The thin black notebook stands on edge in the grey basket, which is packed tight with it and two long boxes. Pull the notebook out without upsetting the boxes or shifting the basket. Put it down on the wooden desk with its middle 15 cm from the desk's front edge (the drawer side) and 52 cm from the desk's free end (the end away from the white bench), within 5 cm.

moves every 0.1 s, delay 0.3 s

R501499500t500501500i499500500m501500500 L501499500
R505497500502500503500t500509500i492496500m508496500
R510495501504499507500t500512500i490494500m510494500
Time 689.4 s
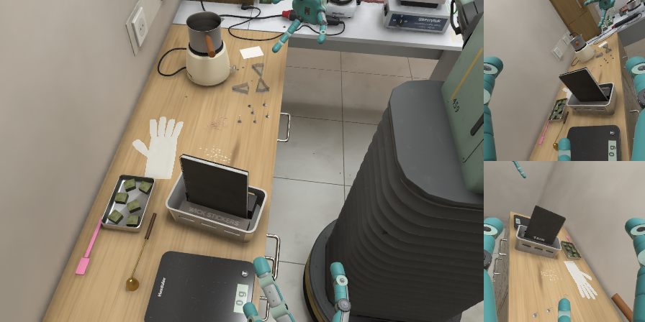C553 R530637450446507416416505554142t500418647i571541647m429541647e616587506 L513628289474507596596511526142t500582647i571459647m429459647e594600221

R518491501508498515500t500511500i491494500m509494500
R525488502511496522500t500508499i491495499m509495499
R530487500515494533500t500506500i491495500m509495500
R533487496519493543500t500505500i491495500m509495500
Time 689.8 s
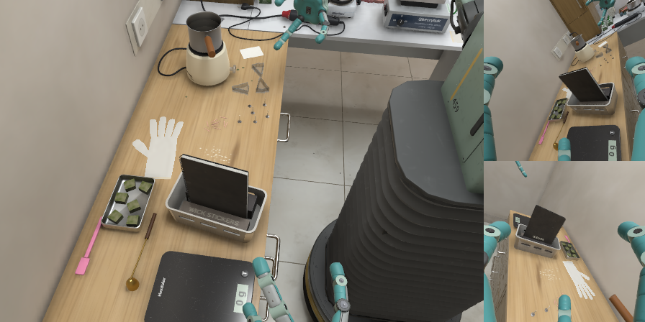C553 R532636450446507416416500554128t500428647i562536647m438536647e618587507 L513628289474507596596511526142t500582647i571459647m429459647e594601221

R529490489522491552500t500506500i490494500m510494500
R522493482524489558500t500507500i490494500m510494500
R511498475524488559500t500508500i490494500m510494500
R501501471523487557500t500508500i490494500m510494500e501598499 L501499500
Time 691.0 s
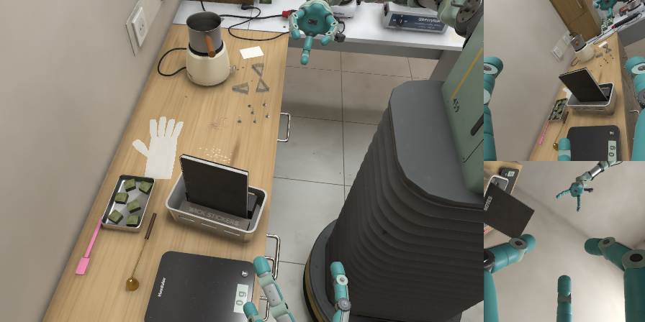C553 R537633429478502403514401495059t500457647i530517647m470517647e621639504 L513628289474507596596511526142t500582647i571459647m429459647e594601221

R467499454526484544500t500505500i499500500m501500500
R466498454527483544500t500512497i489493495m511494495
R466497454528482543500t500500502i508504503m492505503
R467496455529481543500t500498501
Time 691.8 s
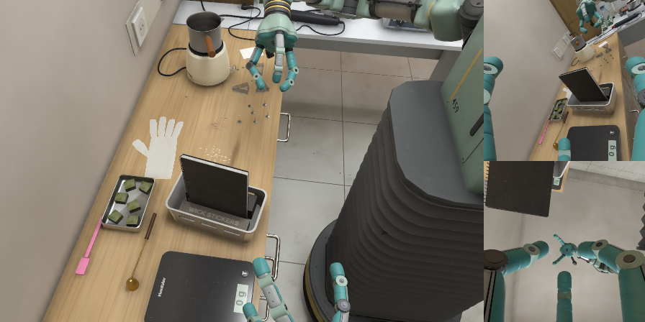C553 R516635399493545411593471478042t500470646i525514646m475514646e576639488 L513628289474507596596510526142t500582647i571459647m429459647e594600221

R473493458537476540500
R475494459539474539500
R477496461542473537500
R480499462545473536500
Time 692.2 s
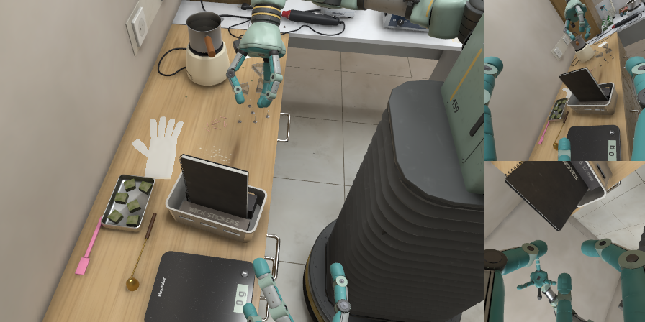C553 R505635385486570430598521501046t500469646i527515647m473516647e558624477 L513628289474507596596510526142t500582647i571459647m429459647e594600221

R482502464548473533500
R484505467550474530500
R487508471550476527500
R491511476547479523500
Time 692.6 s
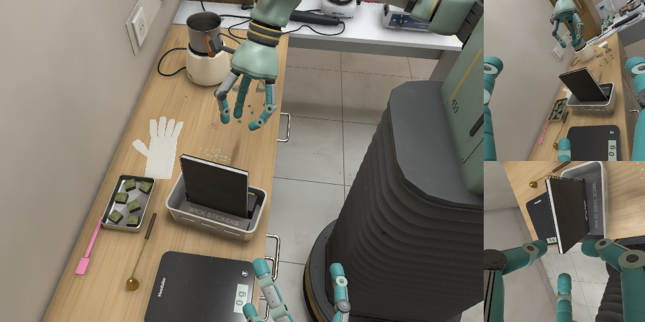C553 R497635373470587461576547545046t500469646i527515647m473516647e546603460 L513628289474507596596510526142t500582647i571459647m429459647e595600221

R494512481542482518500
R497513486536486514500
R498512489529490511500
R500510492522493508500
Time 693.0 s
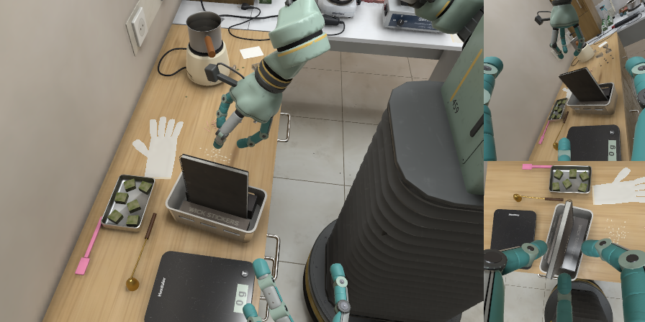C553 R492638364449586499547529584046t500469646i527515647m473516647e541584436 L513628289474507596596510526142t500582647i571459647m429459647e595600221

R500507495515495505500
R501504498509497503500
hold
R502499500
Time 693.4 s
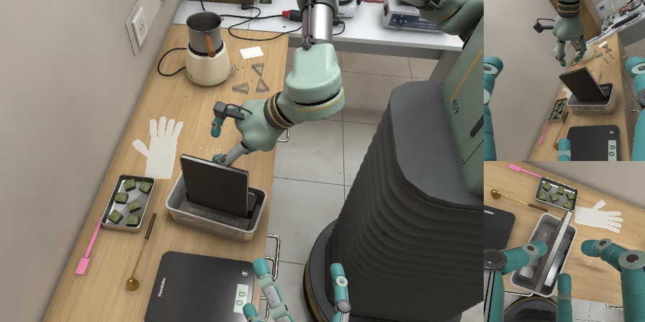C553 R491642361438577519534504594046t500469646i527515647m473516647e542577418 L513628289474507596596510526142t500582647i571459647m429459647e595600221

hold
hold
hold
hold
R502498502
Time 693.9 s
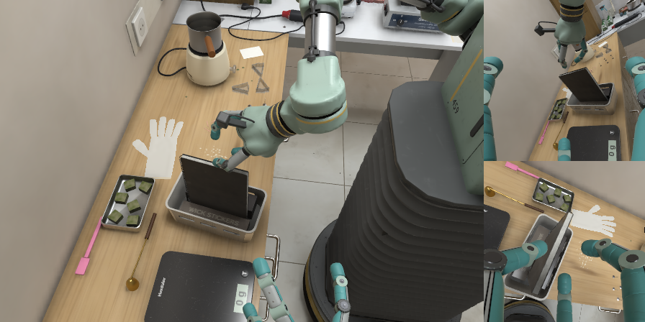C553 R491643360437574522532500595046t500469646i527515647m473516647e542576413 L513628289474507596596510526142t500582647i571459647m429459647e595600221

hold
hold
R502498501
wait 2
R501503501
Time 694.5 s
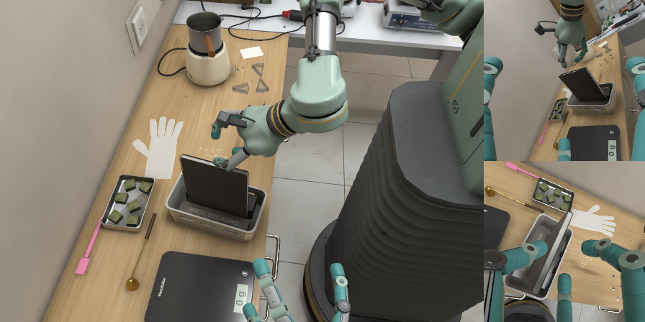C553 R491643361437574522532500595046t500469646i527515647m473516647e542576413 L513628289474507596596510526142t500582647i571459647m429459647e595600221

R499508502
R497516503
R494522504500501500500
R493528504
R492532504
R492533504
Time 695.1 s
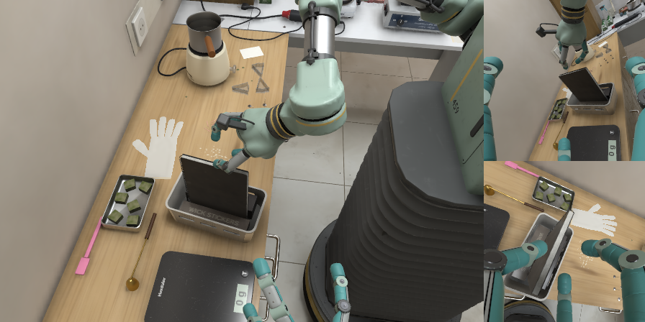C553 R490645361437574522532500595046t500469646i527515647m473516647e541577413 L513628289474507596596510526142t500582647i571459647m429459647e595600221

R493530503t500504500i496498500m504497500
R495525503t500512500i489494500m511493500
R496518503m511493500
R498511502t500512500i489494500m512493499
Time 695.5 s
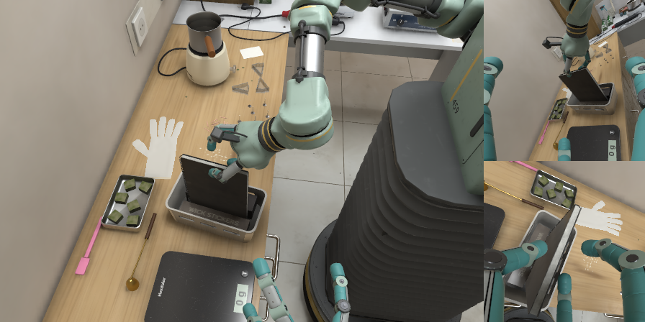C553 R488655362437574522533500594046t500469646i527515647m473516647e539584413 L513628289474507596596510526142t500582647i571459647m429459647e595600221

Rt500502499i496498498m504498498
Rt500506497i492495495m509495495
Rt500511495i487492492m513492492
Rt500514493i484490491m516490491
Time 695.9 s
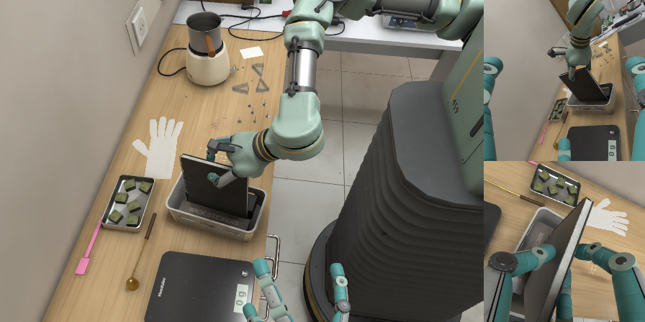C553 R486662362437574522533500594022t500481647i517510647m484509647e538589412 L513628289474507596596510526142t500582647i571459647m429459647e595600221

Rt500514493i489492493m511491493
R501498500t500515493i493491495m507491495
Rm506490496
Ri495490496
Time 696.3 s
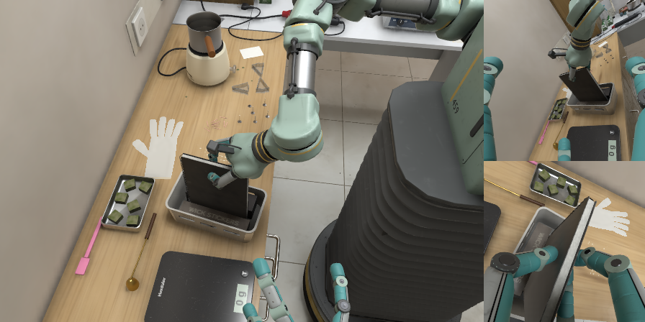C553 R485663362437574522533500594009t500483646i507507643m493507643e538590412 L513628289474507596596510526142t500582647i571459647m429459647e595600221

Rm505489495
hold
Rt500514493i490492493m510491492
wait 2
R501495501
R501490501e500499501
R501482501
R502474501
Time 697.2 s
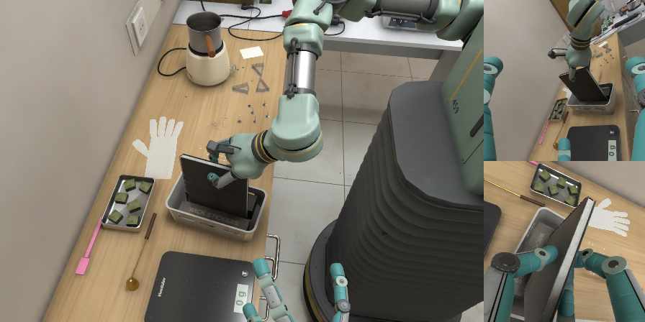C553 R485663362437574522533500594008t500483646i506507643m494507643e538590412 L513628289474507596596510526142t500582647i571459647m429459647e595600221

R502466500
R502462500
R502461501
R502463501
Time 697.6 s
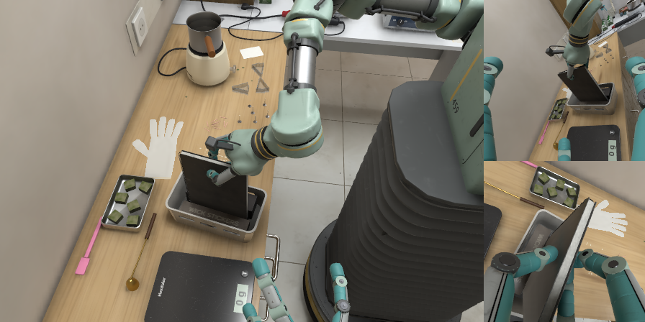C553 R485659362437574522533500594008t500483646i506507643m494507643e538588413 L513628289474507596596510526142t500582647i571459647m429459647e595600221

R502469501
R501475501
R501484501
hold
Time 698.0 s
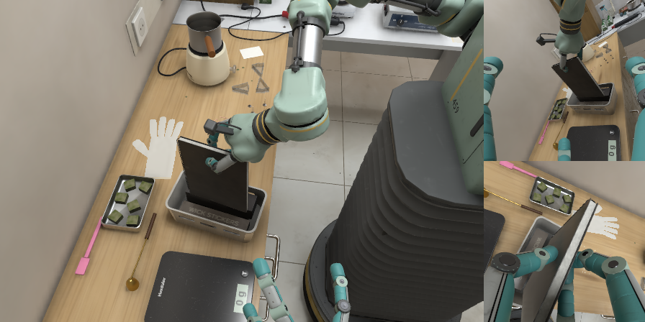C553 R485648362437574522533500594007t500483646i506507643m494506643e540580414 L513628289474507596596510526142t500582647i571459647m429459647e595600221

hold
R502497501
hold
hold
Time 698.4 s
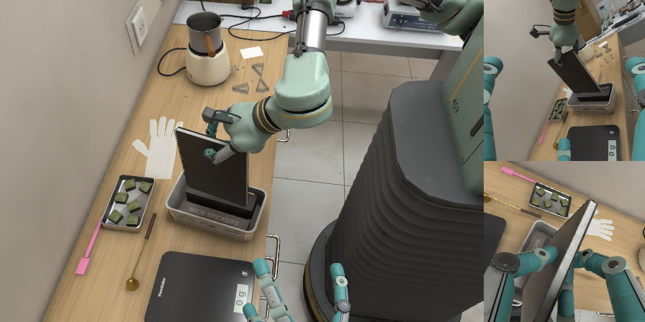C553 R485642362437574522533500594007t500483646i506507643m494506643e542577414 L513628289474507596596510526142t500582647i571459647m429459647e594600221

R503497507500497500500
R504497514500494500500
R506497526499489501500
R508496536499484500500
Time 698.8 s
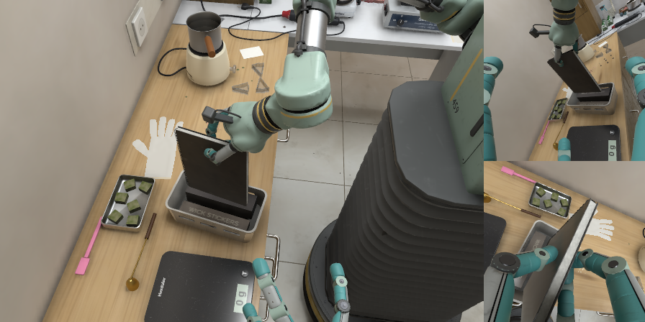C553 R485642362437574522533500594007t500483646i506507643m494506643e542577414 L513628289474507596596510526142t500582647i571459647m429459647e594600221

R509495547499479500500
R509494552500476500500i492491494m510492493
R508495554500475500500
R506496553500474500500
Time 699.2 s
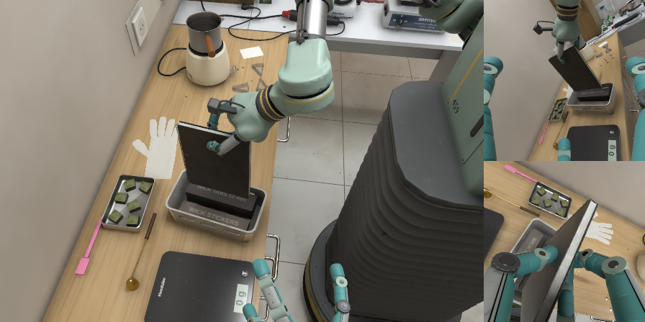C553 R486641368435574516524500597007t500483646i506507643m494506643e542576424 L513628289474507596596510526142t500582647i571459647m429459647e594600221

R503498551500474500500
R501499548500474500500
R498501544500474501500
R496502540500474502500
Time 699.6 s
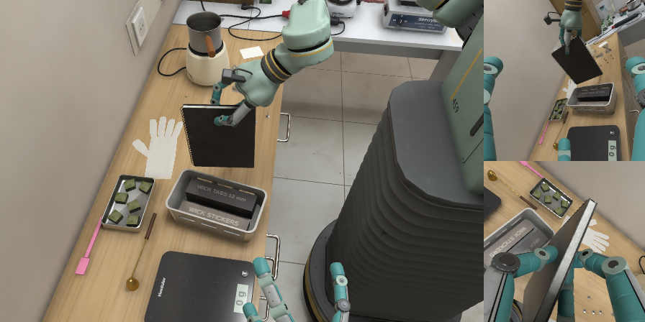C553 R488640384433575498497500600007t500483646i506507643m494506643e548577451 L513628289474507596596510526142t500582647i571459647m429459647e595600221

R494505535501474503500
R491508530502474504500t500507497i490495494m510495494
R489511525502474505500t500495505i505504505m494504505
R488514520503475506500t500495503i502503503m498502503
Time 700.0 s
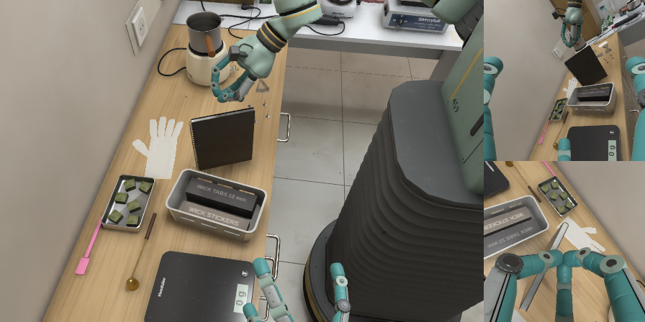C553 R488641398436574479468499595000t500491642i506502642m495502642e558583472 L513628289474507596596511526142t500582647i571459647m429459647e594600221

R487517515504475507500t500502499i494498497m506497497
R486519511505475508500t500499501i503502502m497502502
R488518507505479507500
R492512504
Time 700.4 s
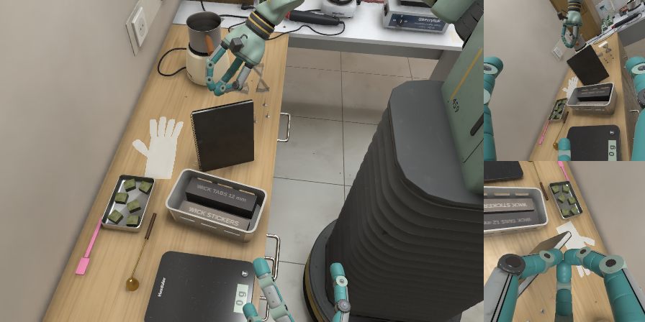C553 R484644406441572463442495582004t500488645i508504645m492504645e564589481 L513628289474507596596510526142t500582647i571459647m429459647e594600221

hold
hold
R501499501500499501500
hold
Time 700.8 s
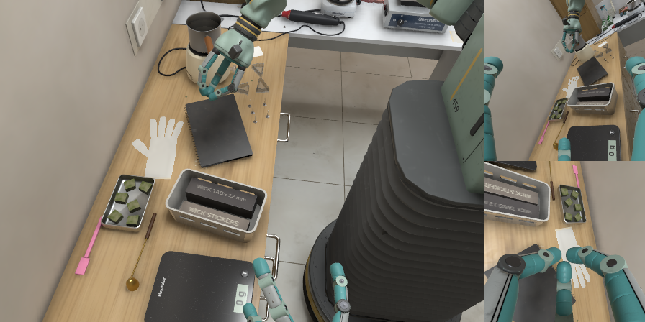C553 R480650409446570454427487567007t500487646i510505646m490505646e564595483 L513628289474507596596510526142t500582647i571459647m429459647e594600221

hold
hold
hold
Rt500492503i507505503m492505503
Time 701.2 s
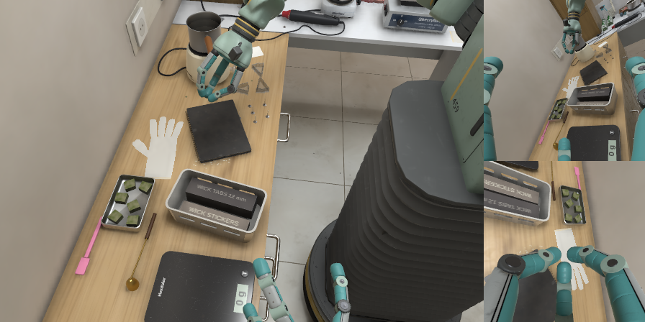C553 R480651409447570453424486564009t500487646i511506647m489506647e564595483 L513628289474507596596510526142t500582647i571459647m429459647e594600221

Rt500467506i532519506m468519506
Rt500429497i555532500m441534498
Rt500420482i567538487m432539485
Rt500442479i553530481m444533477
Rt500471483i534520481m466520480
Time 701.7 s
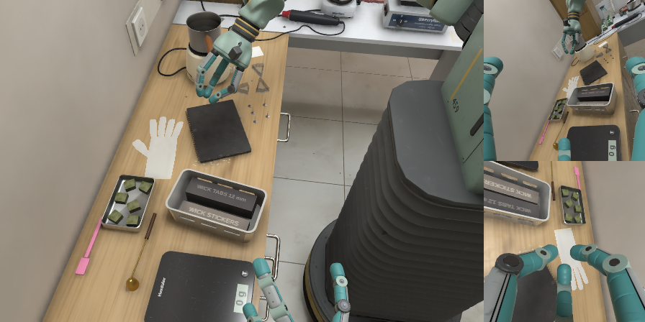C553 R480651409446570452424486564029t500477650i519511650m480511650e564596483 L513628289474507596596510526142t500582647i571459647m429459647e594600221

Rt500487490i518511485m484509487
Rm494503494
hold
Ri502501498
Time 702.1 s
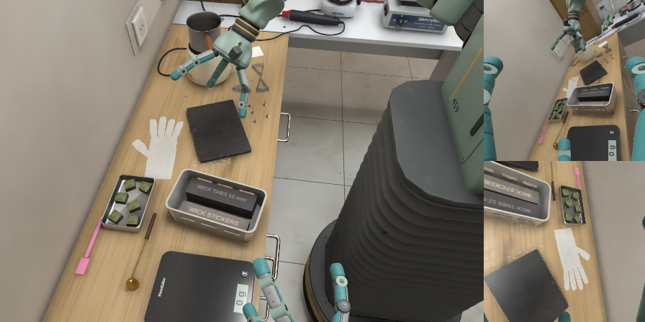C553 R480651409446570452424486564142t500400635i587550637m410552634e564596483 L513628289474507596596510526142t500582647i571459647m429459647e594600221

Rt500501500i498499501m502499501
R501504502501499499500t500502501i497498502m503499502
R501511503503498498500t500501500i499499501m501500501
R501523506506497496500t500503502i497498503m503498503
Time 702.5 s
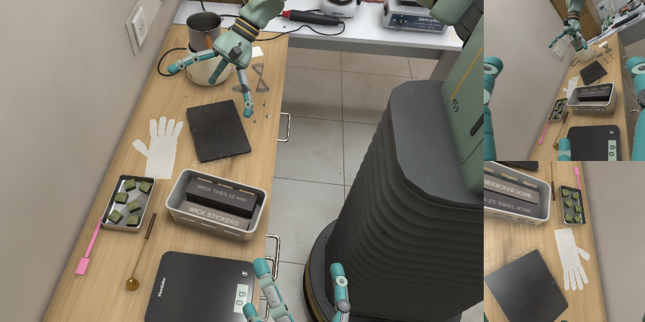C553 R480651409446570452424486564142t500391627i594555629m406554630e564596483 L513628289474507596596510526142t500582647i571459647m429459647e594600221

R500534509509495493500t500502502i501500500m499500500
R500542513513493490500
R500547515516491488500
R500547518518490487500m500500499
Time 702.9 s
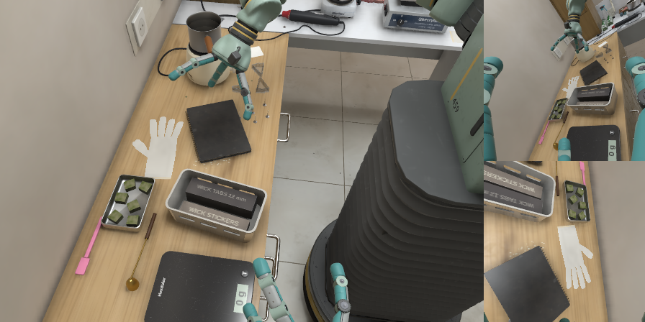C553 R480655410449573454423485562142t500394629i591553632m409553632e563596482 L513628289474507596596510526142t500582647i571459647m429459647e594600221

R499544518518489486500
R499542520518489485500
R499540521518490485500
R500539523519490486500
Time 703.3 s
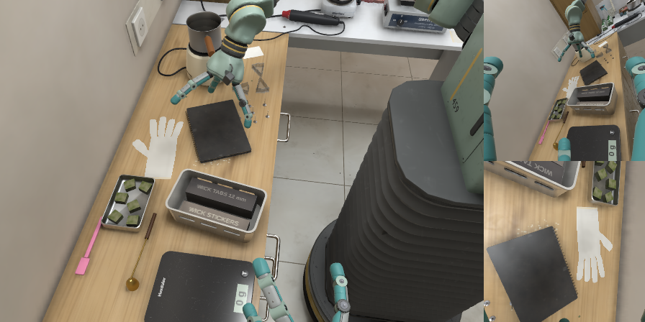C553 R479671415464586464415486551142t500394630i592553632m408553632e557599476 L513628289474507596596510526142t500582647i571459647m429459647e594600221

R500538524519490486500
R500534525518490487500
R501530526517491488500
R502524525514492490500
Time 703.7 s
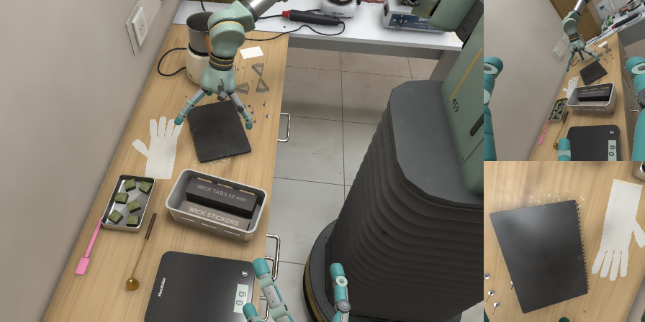C553 R479685422482596479408492539142t500394630i592553632m409552632e550603467 L513628289474507596596510526142t500582647i571459647m429459647e594600221

R502518523511494492500
R502511517
hold
hold
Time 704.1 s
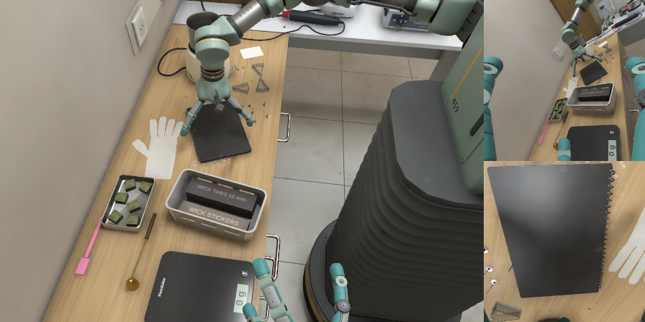C553 R480695430497600495404498528142t500394630i592553632m409552632e544607456 L513628289474507596596510526142t500582647i571459647m429459647e595600221

hold
hold
R501503500
R501508501
R501514501
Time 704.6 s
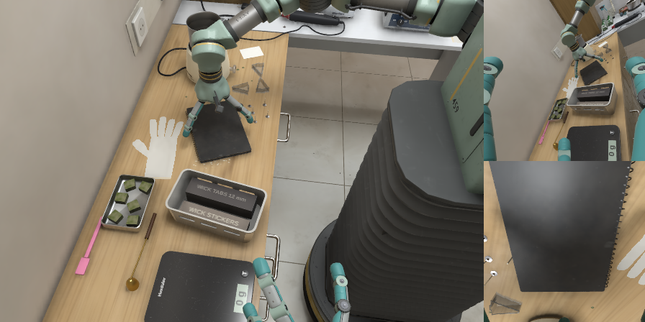C553 R480697434500600500403500526142t500394630i592553632m409552632e542610453 L513628289474507596596510526142t500582647i571459647m429459647e595600221

R501518501
R501519501
R501520501
R502517500
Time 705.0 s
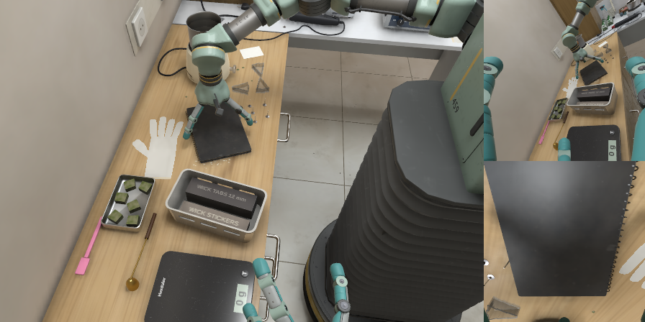C553 R480700434500600500403500526142t500394630i592553632m409552632e542611452 L513628289474507596596510526142t500582647i571459647m429459647e595600221

R502513500t500505504i497499501m504498503
R502509500t500512509i490495506m509495507
R501505501i490495507m505497503
Rt500504503i496498502m503498502
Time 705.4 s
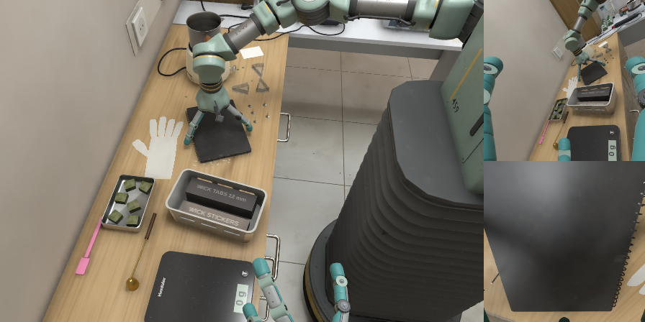C553 R479706434500600500403500526142t500394630i592553632m409552632e542617450 L513628289474507596596510526142t500582647i571459647m429459647e595600221

Rt500499499i499499501m503498502
Rt500506503i491494506m513493508
Rt500514507i481488510m522488511
R502500500t500520509i474484511m528484512
